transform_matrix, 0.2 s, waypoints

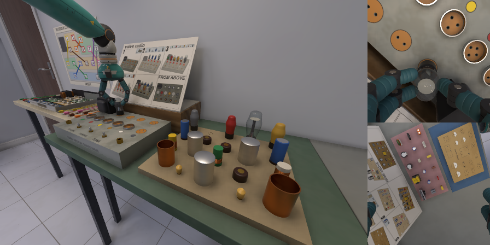R 296 -366 334, 0 1 -100, 0 100 1, 126, tips 0 -75 146, 12 74 147, -12 74 147. L 326 668 97, 1 1 -100, -91 42 -1, 22, tips 0 19 144, 12 -21 146, -12 -20 145. Base. Head 49 23. Camera 168 69 236, 61 69 -39, 75 -66 0
right matrix: -1.000 0.001 0.002 0.296 0.001 1.000 0.008 -0.366 -0.002 0.008 -1.000 0.334; gripper: 0.126; thumb: 0.000 -0.075 0.146; index: 0.012 0.074 0.147; middle: -0.012 0.074 0.147
left matrix: -0.422 -0.907 0.014 0.326 -0.907 0.422 0.007 0.668 -0.012 -0.009 -1.000 0.097; gripper: 0.022; thumb: 0.000 0.019 0.144; index: 0.012 -0.021 0.146; middle: -0.012 -0.020 0.145
base: 0.000 0.000 0.000
head: 0.849 0.400

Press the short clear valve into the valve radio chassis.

right matrix: -1.000 0.001 0.001 0.297 0.001 1.000 0.007 -0.365 -0.001 0.007 -1.000 0.334
left matrix: -0.432 -0.902 0.008 0.326 -0.902 0.432 0.003 0.667 -0.007 -0.006 -1.000 0.083; gripper: 0.007; thumb: 0.000 -0.010 0.129; index: 0.012 0.004 0.136; middle: -0.012 0.003 0.136
